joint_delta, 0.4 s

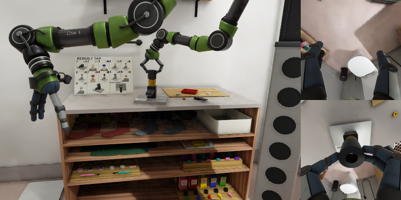R joints 1 17 85 18 -65 152, 633 -196 180, 0 0 -100, -91 -42 0, 47, tips 0 -32 130, 12 31 131, -12 32 131. L joints 41 32 52 -27 -114 -45, 443 593 129, 0 0 -100, -100 0 0, 126, tips 0 75 145, 12 -74 147, -12 -74 147. Torso joints 782. Base. Camera -142 906 344, 56 -79 -24, -81 -58 1

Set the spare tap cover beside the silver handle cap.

R501510556493435521485t500509497i500494499m500494498 B500500500
